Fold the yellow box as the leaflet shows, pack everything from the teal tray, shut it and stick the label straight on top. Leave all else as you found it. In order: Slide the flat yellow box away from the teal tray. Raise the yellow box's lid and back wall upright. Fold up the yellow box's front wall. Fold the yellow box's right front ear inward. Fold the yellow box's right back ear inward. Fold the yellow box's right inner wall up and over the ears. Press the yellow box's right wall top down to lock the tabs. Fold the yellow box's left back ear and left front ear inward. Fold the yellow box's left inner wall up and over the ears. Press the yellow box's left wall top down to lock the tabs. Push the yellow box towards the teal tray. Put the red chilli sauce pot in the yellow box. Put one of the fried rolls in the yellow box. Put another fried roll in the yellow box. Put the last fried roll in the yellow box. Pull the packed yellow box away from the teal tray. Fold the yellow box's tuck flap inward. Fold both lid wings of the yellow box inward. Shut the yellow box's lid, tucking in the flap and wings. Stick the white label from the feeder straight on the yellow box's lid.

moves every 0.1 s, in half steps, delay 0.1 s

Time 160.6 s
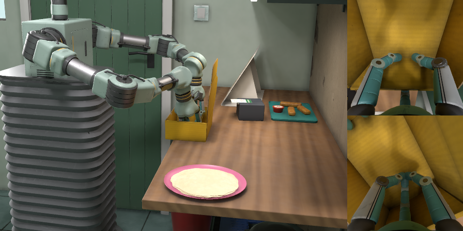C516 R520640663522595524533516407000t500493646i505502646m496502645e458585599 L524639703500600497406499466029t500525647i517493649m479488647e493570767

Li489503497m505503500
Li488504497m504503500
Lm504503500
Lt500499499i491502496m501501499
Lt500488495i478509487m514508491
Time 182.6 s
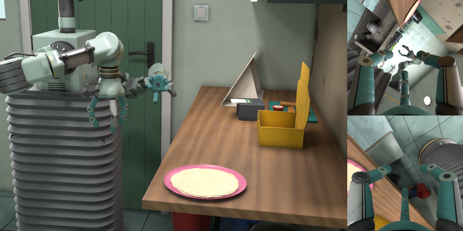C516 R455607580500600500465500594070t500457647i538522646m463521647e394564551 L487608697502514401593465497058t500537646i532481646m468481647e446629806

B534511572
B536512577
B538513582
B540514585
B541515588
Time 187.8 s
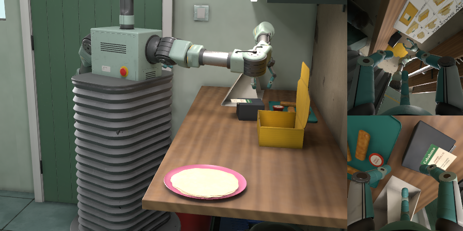C516 R603609746499600500402499518070t500457647i538522646m463521647e580574682 L494608823586514451551465579058t500537646i532481646m468481647e380629844

R622534539501498496500e526498578
R600530530e520500567
R564520518e512502545
Re508502527
hold
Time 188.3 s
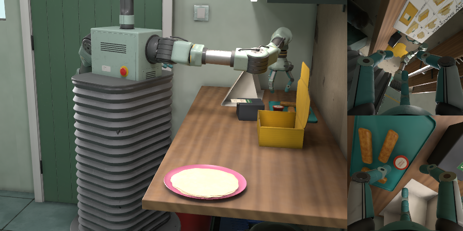C516 R624615752499600500402499518070t500457647i538522646m463521647e585574696 L494608823586514451551465579058t500537646i532481646m468481647e380629844

R500498500
R498498501
hold
R498498501500502500500t500503500i497498500m503499500
R498502501500510500500t500504499i496498499m504498499
R500510500500522500500t500502500i498499500m503499500
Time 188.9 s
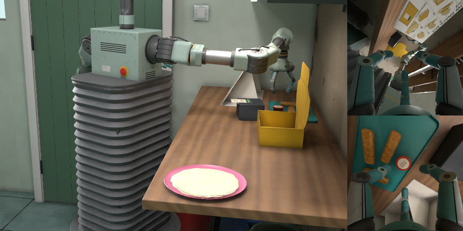C516 R625616752500600500402500518070t500458647i537522646m463521647e585574696 L494608823586514451551465579058t500537646i532481646m468481647e380629844

R500520500500540500500t500503500i497498500m504498500
R502530499500554500500t500500501i500500501m500500501
R504536499500568500500
R504542499500574500500t500499500m499501500
R506542498500576500500
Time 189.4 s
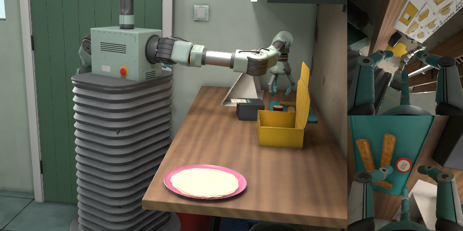C516 R625620753500600500409500542063t500461647i535520647m466520647e585577697 L494608823586514451551465579058t500537646i532481646m468481647e380629844

R504544499500572500500
R504548499500556500500e497522503
R500552500500540500500e496522501
R498554501e499516503
R498550501t500505500i496498500m504498500e496520499
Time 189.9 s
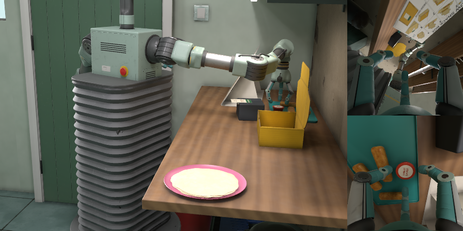C516 R627630752500600500435500576064t500460647i535520647m466520647e584582697 L494608823586514451551464579058t500537646i532481646m468481647e380629844

R498536501i495497500m504497500
Rt500505500m504497500
Rt500505500i495497500m504497500
Rt500505500i495497500m504497500
Rt500505500i495497500m504498500
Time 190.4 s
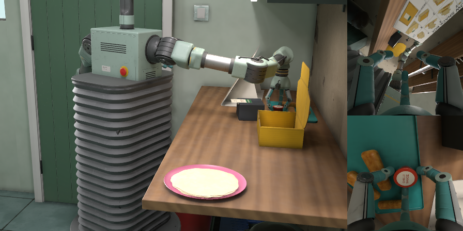C516 R627637753500600500438500579053t500466647i530517647m470517647e584584697 L494608823586514451551465579058t500537646i532481646m468481647e380629844

Rt500502499i497498499m502499499
Rt500505498i493496497m507497497
Rt500506498i492496497m508496497
hold
hold
Ri494496498m505497499
